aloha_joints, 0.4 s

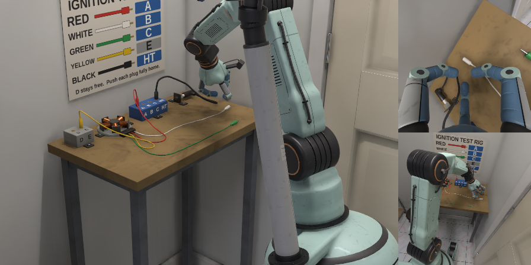R joints 18 6 105 -36 48 -90, 442 -267 864, 6 -55 -83, -9 83 -55, 26, tips 0 -21 133, 19 11 133, -18 11 133. Torso joints 52. Base. Camera -608 1129 1480, 58 -71 -40, -77 -64 1
[0.319, 0.099, 1.832, -0.633, 0.837, -1.578, 0.19, 0.000, -0.021, 0.133, 0.019, 0.011, 0.133, -0.018, 0.011, 0.133, 0.052, 0.000, 0.000, 0.000]

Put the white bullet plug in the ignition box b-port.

[0.318, 0.119, 1.841, -0.659, 0.820, -1.546, 0.19, 0.000, -0.021, 0.133, 0.019, 0.011, 0.132, -0.018, 0.010, 0.133, 0.052, 0.000, 0.000, 0.000]
